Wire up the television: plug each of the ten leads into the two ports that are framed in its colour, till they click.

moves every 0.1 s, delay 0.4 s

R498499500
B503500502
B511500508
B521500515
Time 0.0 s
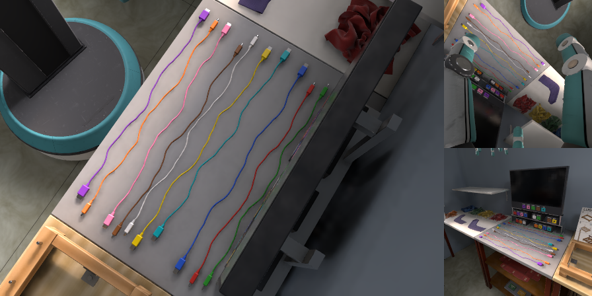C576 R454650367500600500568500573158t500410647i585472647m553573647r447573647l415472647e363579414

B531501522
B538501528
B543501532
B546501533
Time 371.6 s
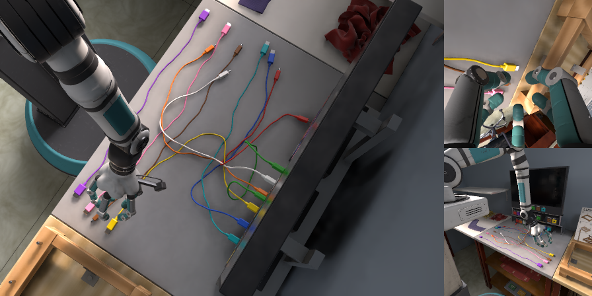C576 R432794284470579447417451474046t500469647i530491647m518525647r482525646l470490647e438645334

hold
R498508495
R496516489
R495519487499500500500
R495516488
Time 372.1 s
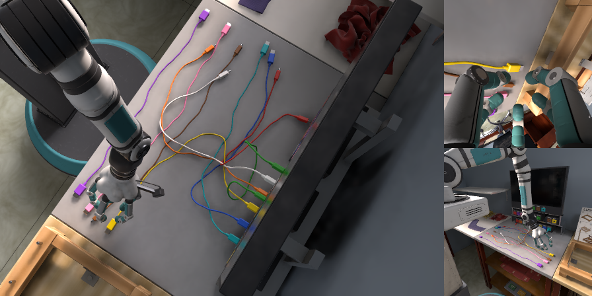C576 R431797284468579448416451476046t500469647i530491647m518525647r482525646l470490647e438648333

R495513489
R495510490
R495507491
R495505492t500502500i497500500m499499500r500499500l502501500
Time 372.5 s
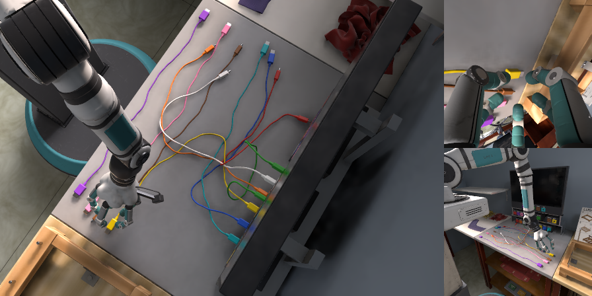C576 R430804279468579448416451477046t500469647i530491647m518525647r482525646l470490647e437656329

R497504496t500505500i494501500m497496500r503496500l505502500
R498504500t500508500i491503500m495493500r505493500l508503500
R499502501t500510500i490504500m494491500r506491500l510503500
R500501500t500506500i489504499m493491500r507491500
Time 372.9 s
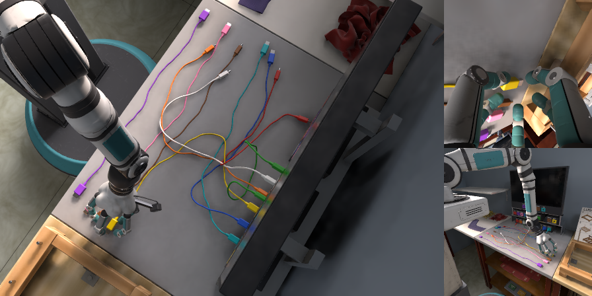C576 R428808275468579448416451477046t500469647i530491647m518525647r482525646l470490647e435660326

R500501500t500498500i494502499m493491500r507491500l499498499
Ri494502500m496495500r503495500
Rt500499499i497501500m498497499r502497499l502497499
Rt500507498i494502497m497496496r503496496l510501497
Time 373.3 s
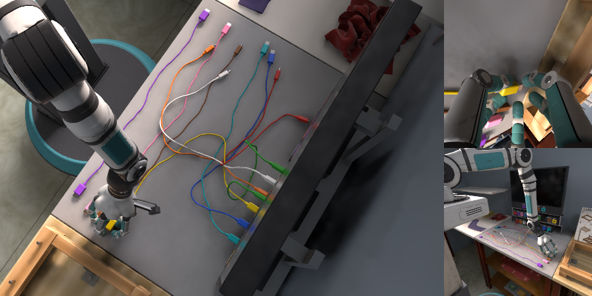C576 R428810274468579448416451477029t500477647i520494647m513518647r487518647l476494648e435661326

Rt500511496i490503493m494492493r506492493l516504494
Rt500513495i488504491m493490492r507490492l518504492
Rl516500493
Ri492504494l515496494
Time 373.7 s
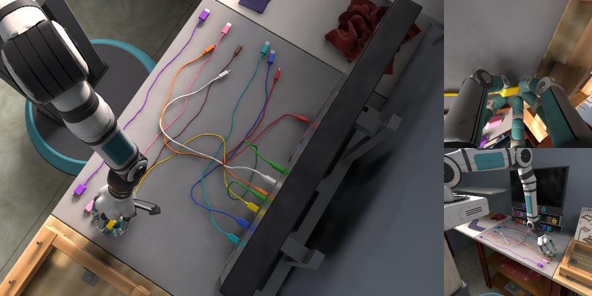C576 R428810274468579448416451477018t500476646i514496647m508511647r492511646l476494647e435662326

Rt500508496i495504496m497495497r505494496l512494496
Rt500506497i497504498m498497498r504496497l510493497
Ri497503498
hold
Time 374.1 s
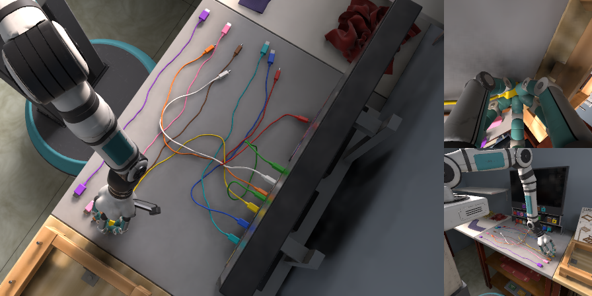C576 R428810274468579448416451477010t500481646i509495643m505507643r493508643l480500645e435662326

Rl511493496
hold
R499498501t500509496i494504497m496495497r505495496l514493495
R501490502t500511494i492505495m495493495r507493494l516494493
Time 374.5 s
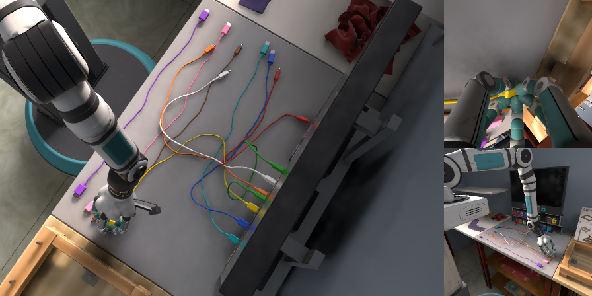C576 R428810274468579448416451477010t500480646i509495643m505507643r493508643l480499646e435662326

R503481504500499500500t500512494i491505494m494492494r507492494l517494493
R506472505499497500500r508492494
R510467506498494501500i491506493r508492493l518493492
R516466504497489501500t500513493i491506493m494493494
R520469502497486500500m494492494
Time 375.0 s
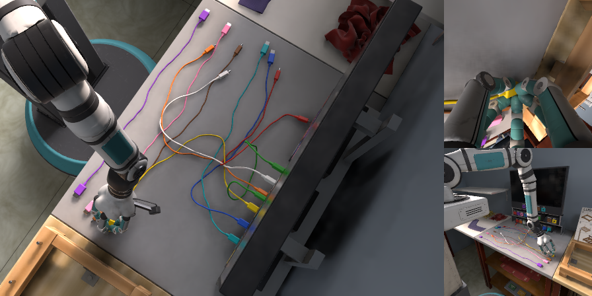C576 R428808274468579447416451477009t500480646i508495643m505506643r493507643l480499646e435658327

R522476500496484499500i490507493m494492493r509492492l518492491
R521483498496482499500l519492491
R520487497496482499500t500514492m494492493r510491492
R521487497496482499500i489508492l519491491
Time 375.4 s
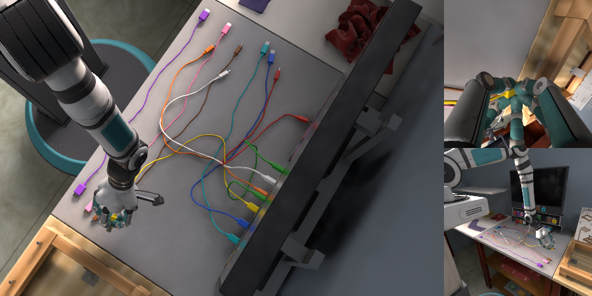C576 R434794276475577441420449468009t500480646i508494643m504506642r493506643l481499646e436645332

R521488498496482498500m493492493
R520490498496482498500i489508491m493491492r511491491l520491491
R520490497496483498500i488509491
R520490497496483497500l520490491
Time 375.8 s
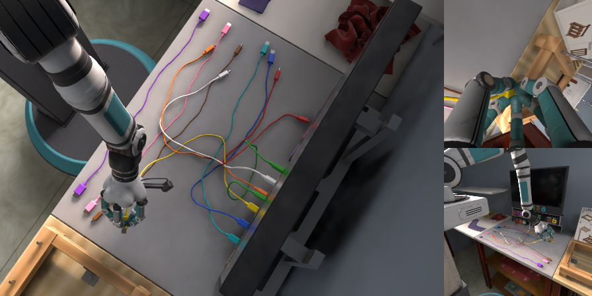C576 R444787275492573433430448451008t500480646i508494643m504505642r493506643l481499646e436641334

R520491497497482497500
R519492498497482497500
R519492497497482497500
R519493497497482496500
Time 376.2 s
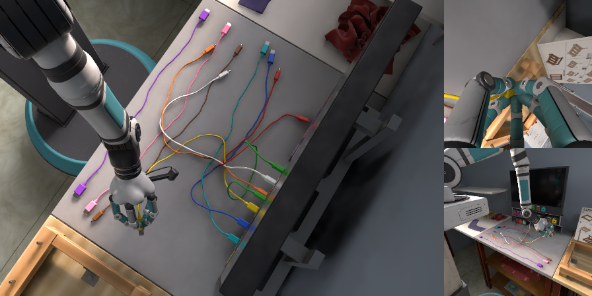C576 R454782274512569429443446438008t500480646i508494643m504505642r493506643l481499646e434639334

R520493497498482496500i488510490l520489491
R520495498498482496500
R520495497498482496500
R521497496498482496500
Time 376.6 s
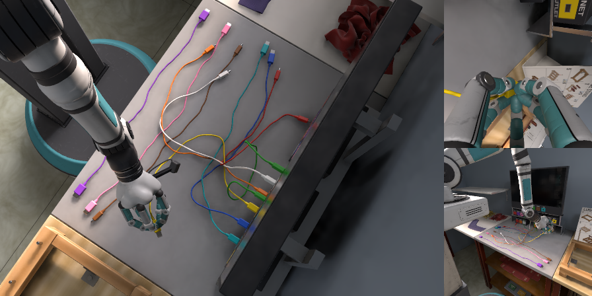C576 R464779273534565432459445427008t500480646i508494643m504505642r493506643l481499646e430638332

R525499492498482496500
R530503489499483496500
R531508486499488497500
R528510486499493499500
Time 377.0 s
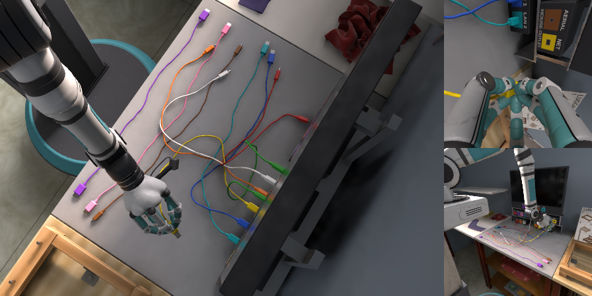C576 R474777272554561442477445420008t500480646i508494643m504505642r492506643l481499646e426640328

R522508489500496499500
R516505491r512491490
R507503495
hold
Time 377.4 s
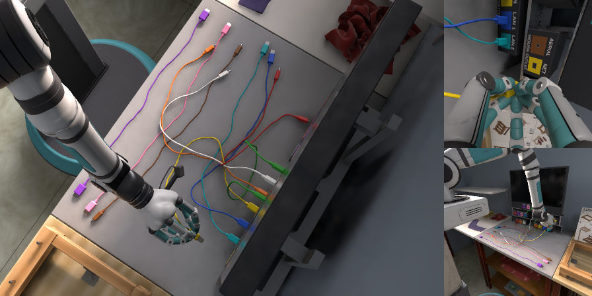C576 R487780266568557454491444418008t500480646i508494643m504505642r492506643l481499646e428649325

hold
R500498501i487511490
hold
R503498499501499502500
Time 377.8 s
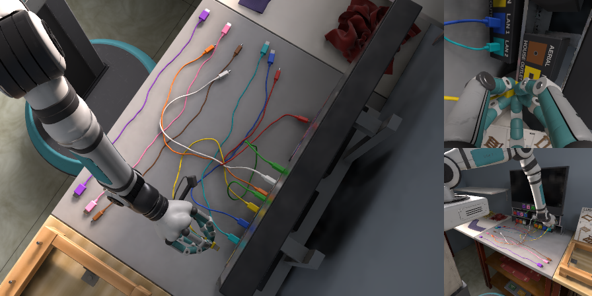C576 R493782263569557456493444417008t500480646i508494643m504505642r492506643l481499646e429652325

R506497497502498504500
R508496495503498506500
R509496495504498506500
R509495495503499505500i487511489r513491490
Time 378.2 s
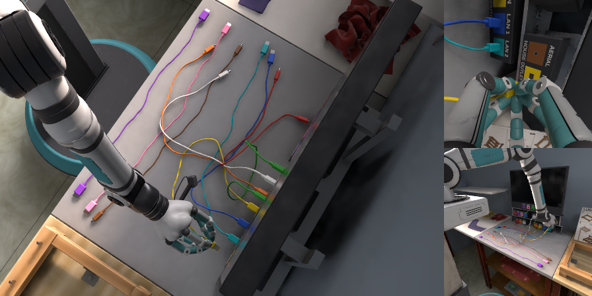C576 R493782263569558456494445417008t500480646i507494643m504505642r492506643l481499646e429652325

R508496495502499504500
R507497495501499503500
R506498496
R505499498
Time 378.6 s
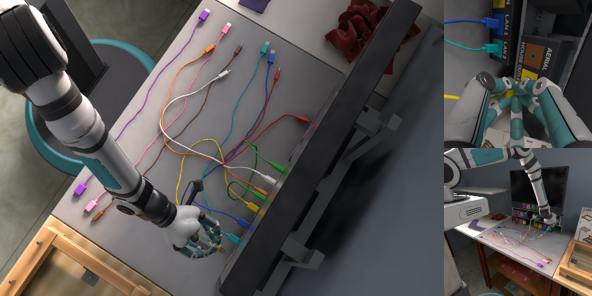C576 R497781261565565461500448414008t500480646i507494643m504505642r492506643l481499646e431650327

R504499499
R503499498
R503499498i489507492r510490491l520491491
hold
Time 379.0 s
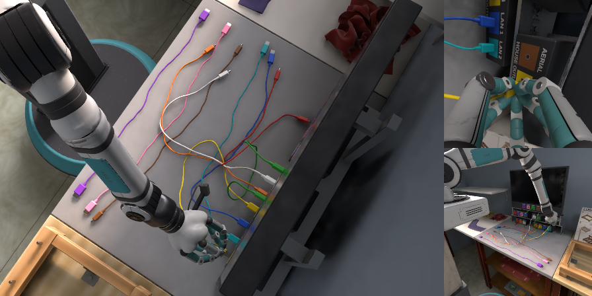C576 R500780259564567462502449414008t500480646i507494643m504505642r492506643l481499646e432651327

Rt500515492i498505498
hold
hold
R502498500498500500500
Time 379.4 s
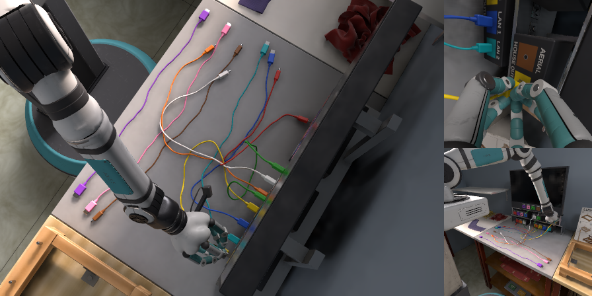C576 R501780258563567462502449414009t500479646i499495638m505505642r493505643l481498646e432652327

R502498500496500502500
R503498501495500503500
R504499502494500503500
R503500501r510492493l520490491
R502500498502500498500
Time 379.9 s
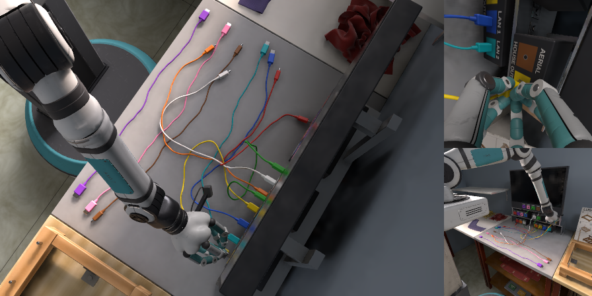C576 R501780258562567460503447415009t500479646i499495638m505505642r493505643l481498646e433651328

R501499497506500495500
R501498496507499494500
R501498497507499495500i498506498r510491491l520492490
R501498499505500496500
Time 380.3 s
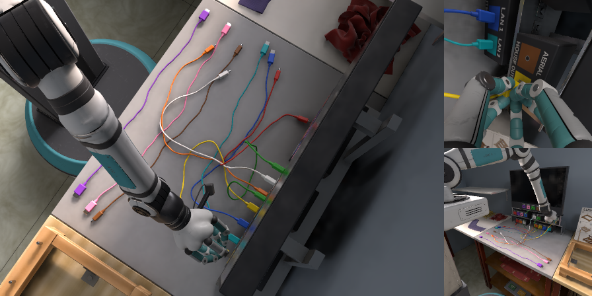C576 R502781258561568458504445417009t500479646i499495637m504505642r492505643l481498646e433651328

R502498500501500498500
R503499501496500501500r509492492l519490491
R504499501494500503500
R503499501493500504500
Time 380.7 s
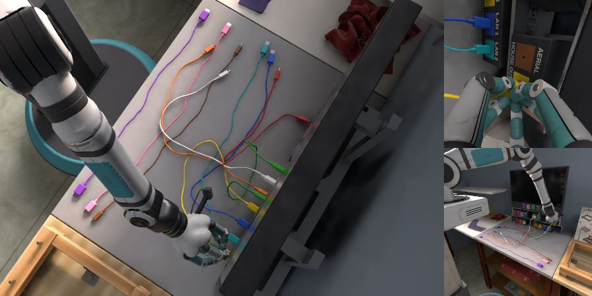C576 R502780258565567465501453412009t500479646i499495637m505505642r493505643l481498646e431652326

R503498500495500503500
R502498500
hold
hold
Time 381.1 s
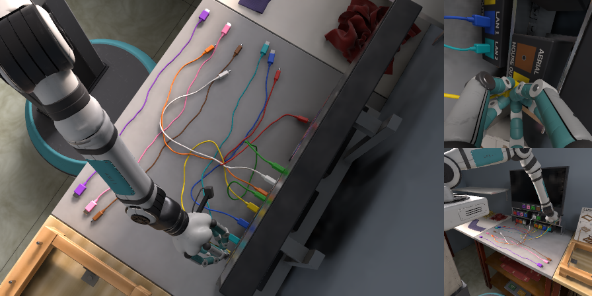C576 R502781258562567460503447415009t500479646i499495637m505505642r492505643l481498646e433652328

R499499501498500498500t500521488i493508494m489487488r514487487l526492487
R499499500496500494500t500522486i492508492m489485486r515486485l527493485
R499499500494500492500m489485486
R499499500493500491500t500521488
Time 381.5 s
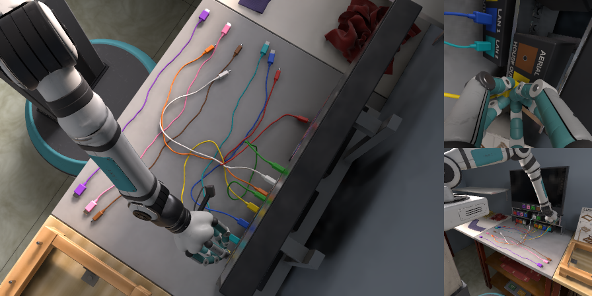C576 R502781258561568459504446416009t500479646i499495637m505505642r492505643l481498646e433651328

R500498500495500493500
R501497499497500496500t500521487r515485484l527493485
R503497498r514487486l527492485
R504498498
